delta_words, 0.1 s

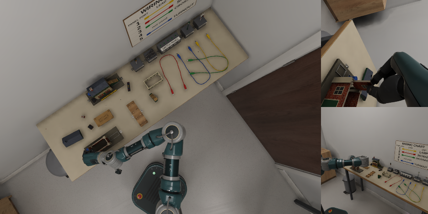R -386 1181 -122, -41 79 45, -84 -14 -53, 0, tips 15 37 125, 17 51 125, 6 45 63, -10 43 56, -22 42 50. Base. Camera 1277, 0 99 10, 100 0 0

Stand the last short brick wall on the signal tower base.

R down 5t502512496i500495498m500500500r500500500l500500500 B500500500
